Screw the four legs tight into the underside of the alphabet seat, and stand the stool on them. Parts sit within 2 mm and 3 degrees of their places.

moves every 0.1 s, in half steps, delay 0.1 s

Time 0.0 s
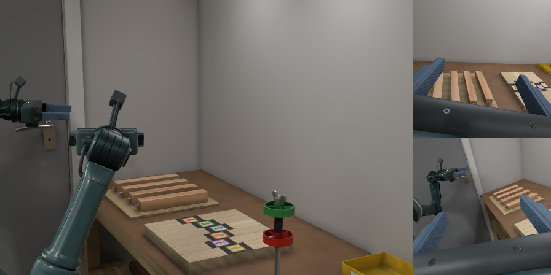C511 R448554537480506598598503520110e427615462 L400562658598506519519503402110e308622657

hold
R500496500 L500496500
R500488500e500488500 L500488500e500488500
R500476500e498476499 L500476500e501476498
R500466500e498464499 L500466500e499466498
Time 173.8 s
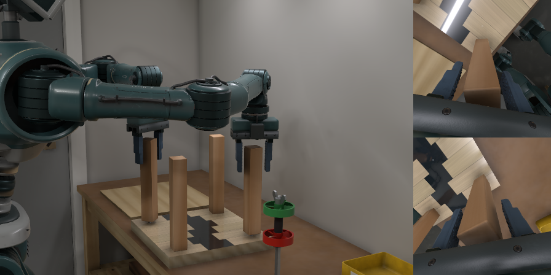C511 R529586588500600501600500509058e501536517 L461586610500600501435500424058e423535675

R500500500500388500500 L500500500502388501500
R500500500500388500500 L501500498501388498500
R500500500500388500500 L500500500501388498500
R500500500500388500500 L500500500500388500500e500496500
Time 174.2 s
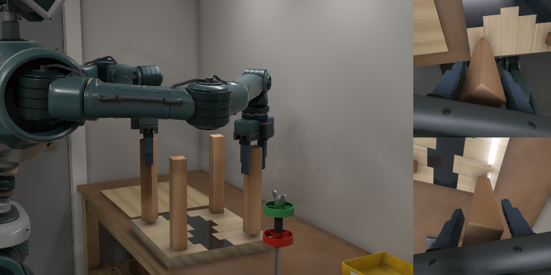C511 R529586588500600501554499584058e501536518 L461586610500600501521501402058e423536675

R500500500502388501500 L500500500500386500500
R500500500502388501500 L500500500500386500500
R500502500500402500472 L500500500500402500472
R500500500500478500500 L500500500500478500500
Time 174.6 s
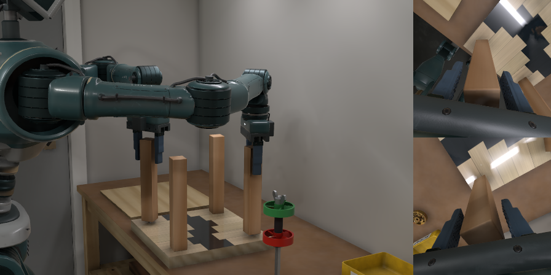C511 R529586588500600501475499597058e501536517 L461586610500600501586500449058e423535675

R500500500500560500500 L500500500500562500500
R500500500500604500500 L500500500500604500500
R500500500498612499500 L500500500500612500500
R500500500500612500500 L500500500499612502500
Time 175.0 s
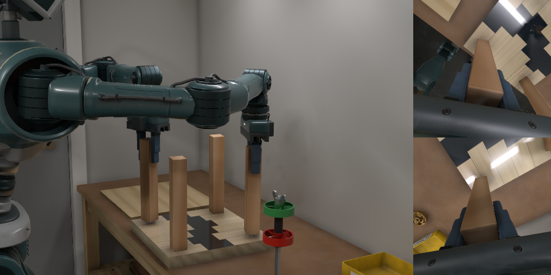C511 R529586588500600501496499600034e501536517 L461586610501600501573500431034e423536675

R501500498500612500500 L500500500499614502500
R501500498500612500494 L498500499500614500494
R500500500498614499500 L498500501500612500500
R500502500498614499500 L499500502500612500500
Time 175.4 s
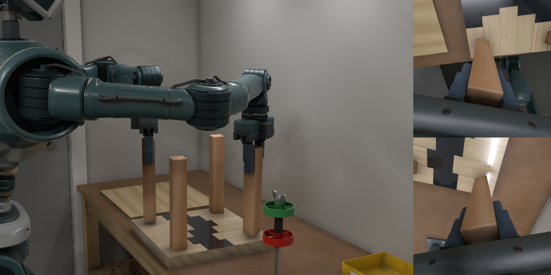C511 R529586588500600502562499578034e501536517 L461586609500600500509500400034e423536675

R502502499500612500500 L500500500502612501500
R502502499500612500500e500496500 L500500500502612501500e504492499
R500502500498612499500 L499500502502612501500
R500502500498612499500 L499500502500612500500
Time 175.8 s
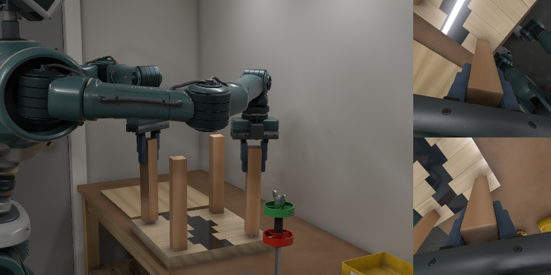C511 R529586588500600502600500497034e501537517 L461586609500600501427501432034e423535675

R500502500498612499500 L499500502502614501500
R502502499498614499500 L502500501502614501500
R502502499498614499500 L501500502502612501500
R501502498498612499500 L501500502500612500500
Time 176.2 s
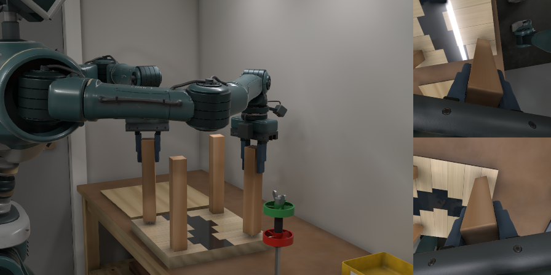C511 R529586588500600501567501425034e501537518 L461586609500600501400500507034e423535675

R501502498498612499500 L499500502500612500500
R502502499498612499500 L500500500502612501500
R502502499498612499500 L500500500502612501500
R501502498498612499500 L502500501502612501500e502490499
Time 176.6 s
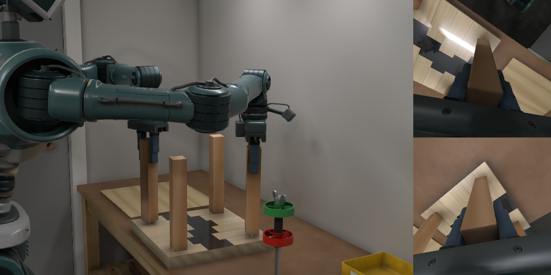C511 R529586588500600501501501400034e501538518 L461586610501600500429500570034e423535675

R501502498498614499500 L501500502500612500500
R502502499500614500500 L502500501500614500500
R502502499499598502524 L500500500502598501524
R502502499498520499500 L500500500502520501500
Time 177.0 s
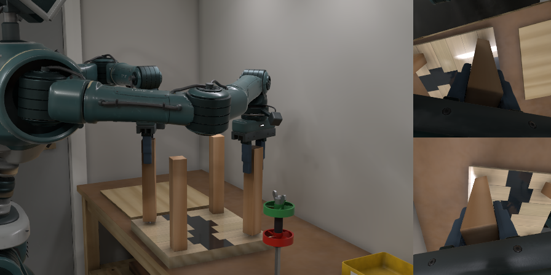C511 R529586588500600501428501431034e501539518 L461587610500600500503500600034e423534675

R500500500500438500500 L500500500500438500500
R497498503500394500500 L500502500500394500500
R499498502500386500500 L500502500500386500500
R500500500500384500500 L500500500500386500500
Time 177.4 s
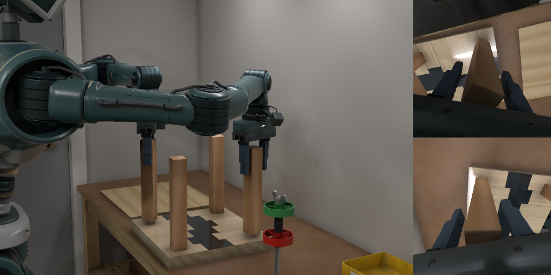C511 R529586588500600501437500422058e501539518 L461587610500600501490499600058e423534675

R500500500502384501500 L500500500500386500500
R500500500502386501500 L500500500500384500500
R500500500500386500500 L500500500500384500500e500492500
R500500500500386500500 L500500500500386500500
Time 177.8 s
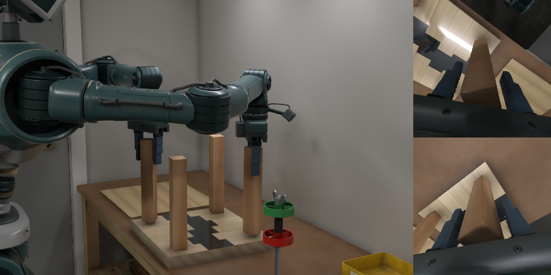C511 R529586588500600501515501401058e501538518 L461587610500600501420499560058e423535675

R500500500500386500500 L500500500501386498500
R500500500502386501500 L500500500500386500500
R500500500502384501500 L500500500500386500500
R500500500500384500500 L500500500500384500500
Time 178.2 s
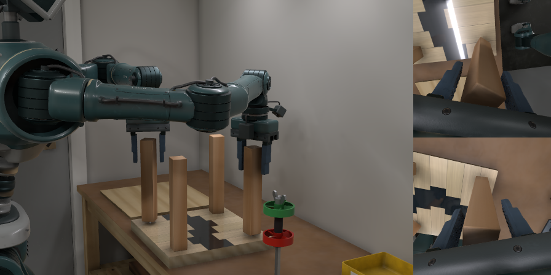C511 R529586588500600501583500445058e501537518 L461587610500600501402500481058e423534675

R500500500501386498500 L500500500502384501500
R499500502500386500500 L500500500502386501500
R500500500500400500472 L500500500500402500472
R500500500500478500500 L500500500500478500500
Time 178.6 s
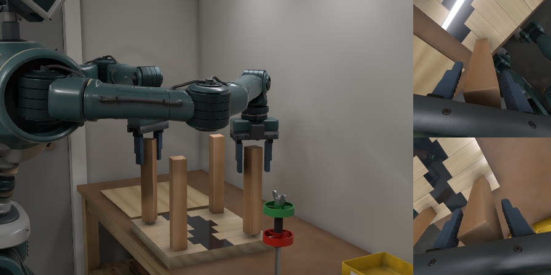C511 R529586588500600501597499525058e501537517 L461587610500600501448501414058e424535675

R500500500500562500500 L500500500500562500500
R500500500500606500500 L501500498500606500500
R500500500500614500500 L500500500500614500500
R502500501500614500500 L500500500498614499500
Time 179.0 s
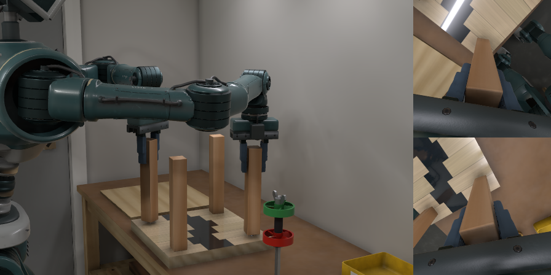C511 R529586588500600501600500503034e501537518 L461587610500600501430501428034e424535675

R502500501500614500500e500496500 L500500500498614499500
R502500501500616500494 L500500500500616500494
R502500499500616500500 L500500500500616500500
R502500499498616499500 L500500500499614502500
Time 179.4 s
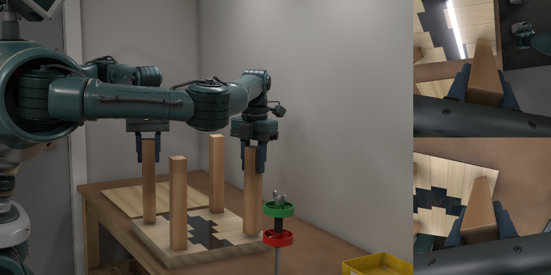C511 R529586588500600501569501428034e501537518 L461587610501600501400500503034e423535675

R502500499498614499500 L500500500499614502500
R502500499498614499500 L500500500499616502500
R501500498498616499500 L500500500499616502500e499490502
R501500498498616499500 L500500500499614502500
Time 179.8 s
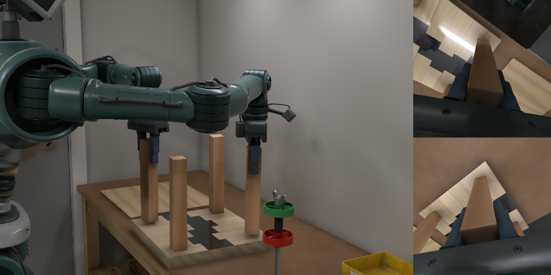C511 R529586588500600501494501400034e501538518 L461587610501600501435500576034e423535675

R502500499498614499500 L500500500499614502500
R502500499498614499500 L500500500500614500500
R501500498498608499500 L499500502502606501500
R501500496500570500500 L499500502502568501500
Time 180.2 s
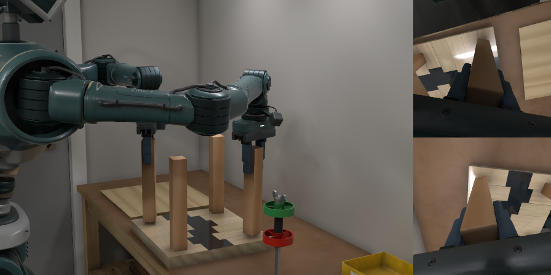C511 R529586588500600501422501438034e501539518 L461587610501600500512499599034e423534675

L499500502501528502500
hold
R501500498498500499500 L500500500502500501500
hold
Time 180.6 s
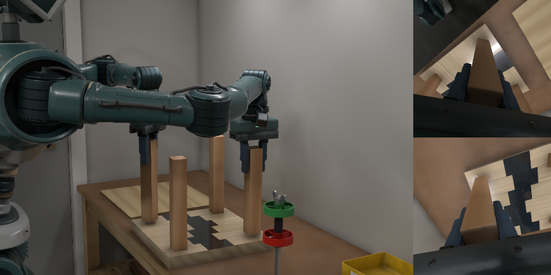C511 R529586588500600501407501464034e501540518 L461587610500600500542500591034e423534675

hold
R502500499500454500524 L499500502502454501524
R502500499500408500500 L499500502502408501500
R501500498500388500500 L500500500500388500500
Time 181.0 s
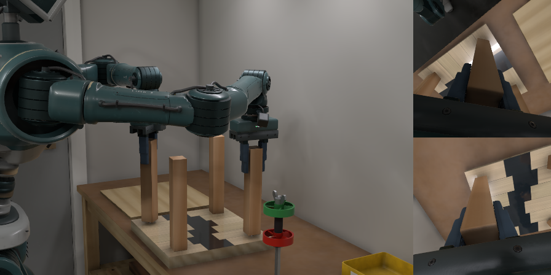C511 R529586588500600501411501454038e501539518 L461587610501600501531499595036e423534675

R498500499498388499500 L500500500500388500500
R500500500500388500500 L500500500500388500500
R500500500500386500500e501488502 L500500500500388500500
R500500500500386500500 L501500498500388500500
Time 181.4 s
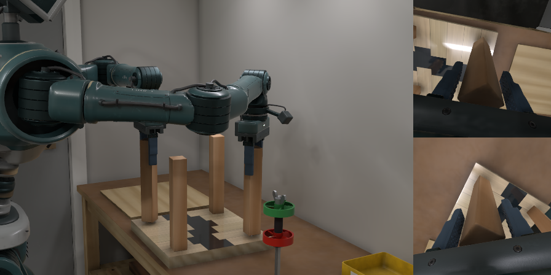C511 R529586588500600501472501404058e501539518 L461587610500600501453499588058e423535675

R500500500500388500500 L500500500500388500500
R500502500502388501500 L500500500500388500500
R500500500502388501500 L500500500500386500500
R500500500500388500500 L500500500500386500500e500494500
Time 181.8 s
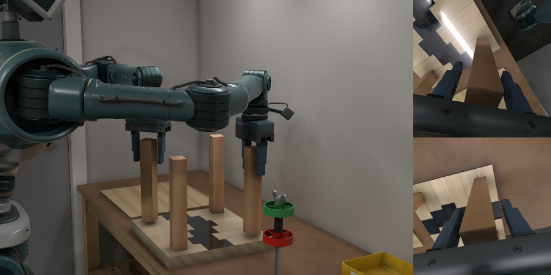C511 R529587588500600501551501414058e501537518 L461587610500600501403500526058e423535675

R500500500500388500500 L500500500501388498500
R500500500500388500500 L500500500501388498500
R500500500502388501500 L500500500500388500500
R500500500502386501500 L500500500500388500500
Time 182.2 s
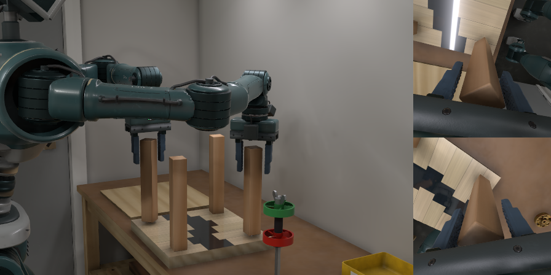C511 R529587588500600501598500478058e501537518 L461587610501600501415501447058e423535675

R500500500500386500500 L500500500500388500500
R500500500501388498500 L500500500500388500500
R499500502500388500500 L500500500500388500500
R500500500500388500500 L500500500500388500500
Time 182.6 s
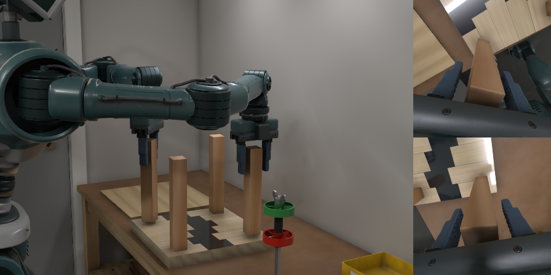C511 R529587588500600501582499557058e501536517 L461587610500600501481501402058e423536675

R500500500500388500500 L500500500500388500500
R500500500502388501500 L500500500500386500500e500496500
R500500500500388500500 L500500500500386500500
R500500500500388500500 L500500500500388500500
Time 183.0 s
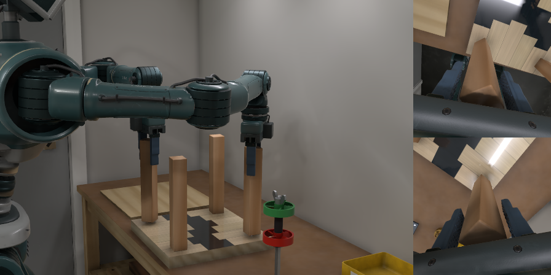C511 R529587588500600501515499599058e501536517 L461587610500600501558500419058e423536675

R500500500500402500472 L500500500500404500472
R500500500500478500500 L500500500500478500500
R500500500500560500500 L500500500500560500500
R500500500500604500500 L500500500500604500500
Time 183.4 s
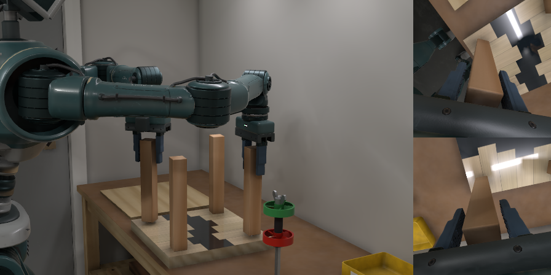C511 R529587588500600501460499592049e501535517 L461587610500600500593500462044e423536675

R500500500500612500500 L500500500500612500500
R500500500500612500500 L500500500502612501500
R500500500500612500500 L500500500502612501500
R500500500500612500494 L499500502500614500494
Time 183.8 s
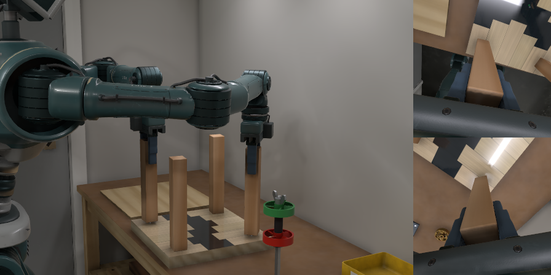C511 R529587588500600501536499593034e501536517 L461587609500600501540500408034e423536675

R500500500500612500500 L499500502499614502500
R500500500500614500500 L498500499502612501500
R500500500500614500500 L498500501502612501500
R500500500500612500500 L499500502500612500500
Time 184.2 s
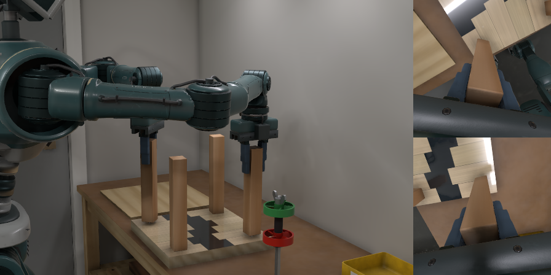C511 R529587588500600501593499538034e501537518 L461587609501600501460501408034e423536675

R502500501500612500500 L499500502501612502500e502492499
R502500501500612500500e501496502 L499500502502612501500
R502500501500612500500 L499500502502614501500
R502500501500612500500 L499500502500614500500
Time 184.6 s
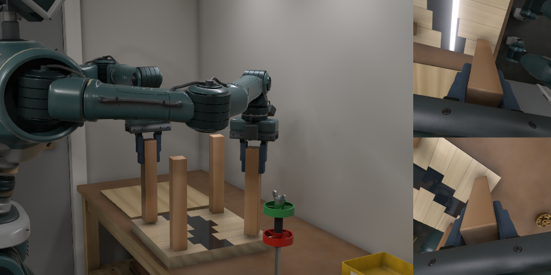C511 R529587588500600501591501458034e501537518 L461587609500600501406501466034e423535675

R502500501500614500500 L501500502502612501500
R502500501498614499500 L501500502502612501500
R502500499498612499500 L501500502502612501500
R502500499500612500500 L501500502500612500500e500490500
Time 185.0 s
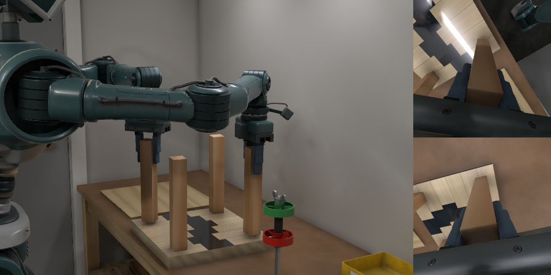C511 R529587588500600501532501405034e501537518 L461587609500600501411500546034e423535675

R502500499500614500500 L501500502500612500500
R502500499498614499500 L501500502502612501500
R502500499498612499500 L502500501502614501500
R502500499498612499500 L502500501502614501500
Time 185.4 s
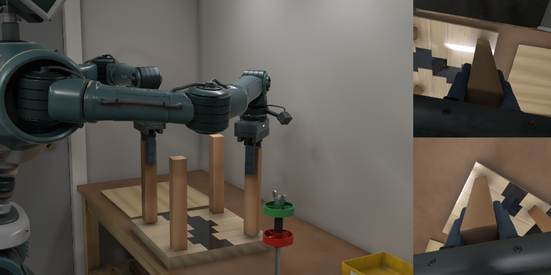C511 R529587588500600501453501412034e501538518 L461587610500600500472500596034e423534675

R503500497500598500524 L502500501500598500524
R503500497500522500500 L501500502500520500500
R502500499500438500500 L500500500502438501500
R500500500500394500500 L500500500502394501500
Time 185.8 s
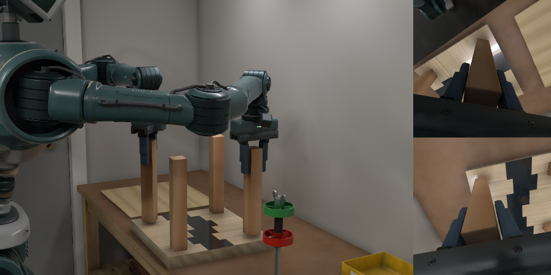C511 R529587588500600501413501451044e501539517 L461587610500600500528500596044e423534675

R500500500500386500500 L500500500500386500500
R500500500500386500500 L500500500500384500500
R499502502500384500500 L500500500500384500500
R500502500500384500500 L500500500500386500500e500494500
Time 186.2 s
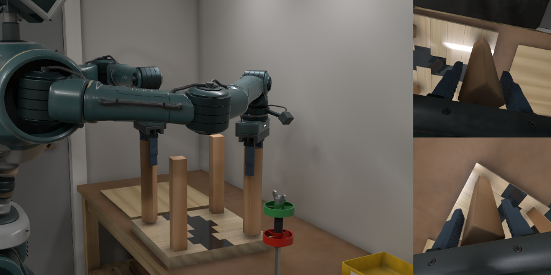C511 R529587588500600501464501407058e501538518 L461587610500600501461499592058e423535675

R500500500500386500500 L500500500500386500500
R500498500500386500500 L500500500500386500500
R500500500500386500500 L498502499500386500500
R500500500502386501500 L500500500500386500500
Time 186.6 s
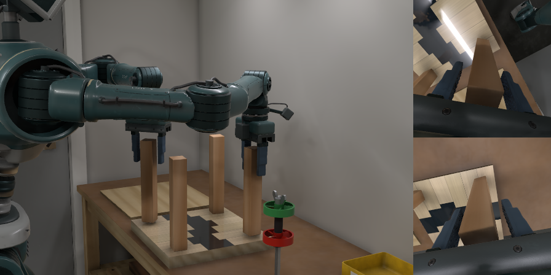C511 R529587588500600501554500416058e501537518 L461587610500600501403500523058e423535675

R500500500502384501500 L500500500502386501500
R500500500500384500500 L500500500502384501500
R500500500501386498500 L500500500501384498500
R500500500500386500500 L500500500501386498500
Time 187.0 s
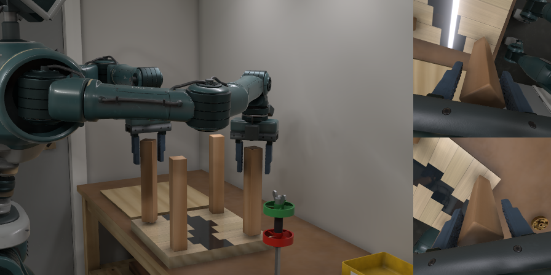C511 R529587588500600501599500484058e501537518 L461587610499600501418500443058e424535675

R500500500500400500472 L500500500500402500472
R500500500500478500500 L501500498500478500500
R500500500500562500500 L500500500500560500500
R500500500500606500500 L500500500500606500500
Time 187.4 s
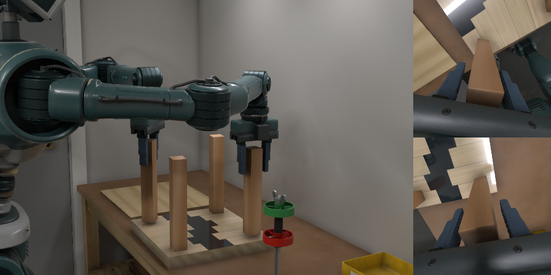C511 R529587588500600501592499540050e501537518 L461587610500600501462501408046e423536675

R500500500500614500500 L500500500500614500500e500494500
R502500499500616500500 L502500501500614500500
R502500499500616500500 L500500500500616500500
R502500499500614500494 L500500500500616500494
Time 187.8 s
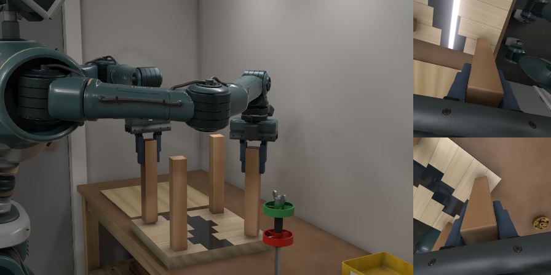C511 R529587588500600501593500463034e501537518 L461587610500600501407501462034e423535675

R502500501498614499500 L500500500500614500500
R502500499498616499500 L500500500499614502500
R502500499500616500500 L500500500499616502500
R502500499500614500500 L500500500499616502500
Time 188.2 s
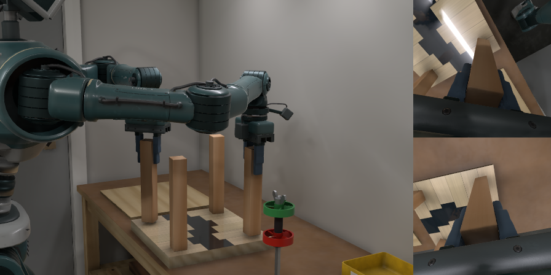C511 R529587588500600501535501406034e501538518 L461587610501600501410500543034e423535675

R502500499498614499500e500496500 L500500500499614502500
R502500499498616499500 L499500502499614502500e500492500
R502500499500616500500 L499500502499614502500
R501500498500616500500 L500500500501614502500
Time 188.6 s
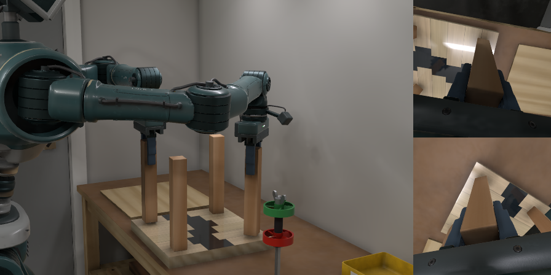C511 R529587588500600501454501411034e501538518 L461587610501600501471500596034e423535675

R501500498498608499500 L500500500502608501500
R502500499499568502500 L499500502502570501500
R502500499499526502500
hold
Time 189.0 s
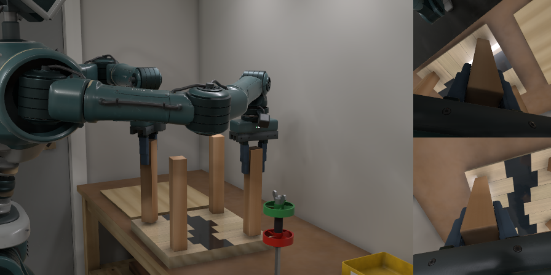C511 R529587588500600501407500462034e501539518 L461587609501600500540499591034e423534675

hold
R501500498500454500524 L499500502502454501524
R501500498500408500500 L499500502502408501500
R501500498500388500500 L500500500500388500500
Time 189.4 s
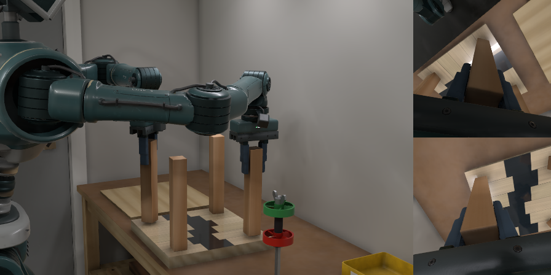C511 R529587588500600501411501454039e501539518 L461587610501600501531499595040e423534675

R500500500500388500500 L501500498500388500500
R500500500500388500500 L500500500500388500500
R500500500500388500500 L500500500500388500500e500498500
R500500500500388500500 L500500500500388500500
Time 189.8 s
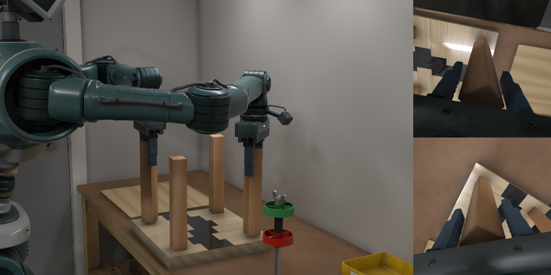C511 R529587588500600501473501404058e501538518 L461587610501600501453499588058e423535675

R499500502500386500500 L500500500500388500500
R500502500500386500500 L500500500500388500500
R500500500500388500500 L500500500500388500500
R500500500500388500500 L500500500500386500500e500496500
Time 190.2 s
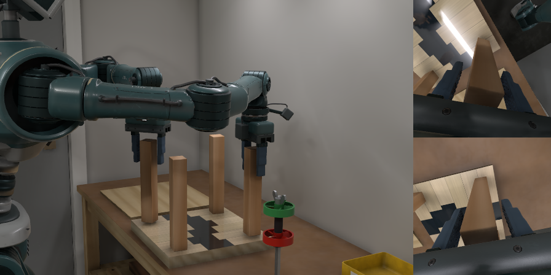C511 R529587588501600501552500414058e501537518 L461587610500600501403500526058e423535675

R500500500500388500500 L500500500500386500500
R500500500500388500500 L500500500500388500500
R500500500502388501500 L500502500500388500500
R500498500502388501500 L500500500500388500500
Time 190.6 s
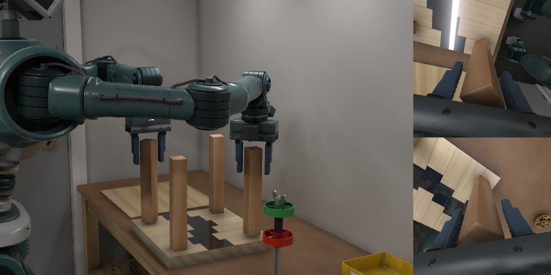C511 R529587588501600501598500479058e501536518 L461587610500600501415500447058e423535675

R500500500500388500500 L500500500500388500500
R500500500500386500500 L500500500502388499500
R500500500500386500500 L500500500502388499500e502498499
R500500500500388500500 L500500500500388500500
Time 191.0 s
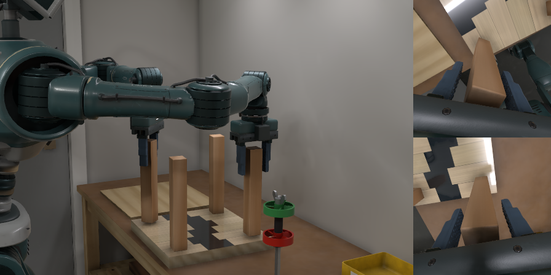C511 R529587588500600501582499557058e501536517 L461587610500600501480501402058e423536675

R500500500500388500500 L500498500500388500500
R500500500500388500500 L500498500500386500500
R500500500500388500500 L500500500500386500500
R500500500500388500500 L500502500500388500500
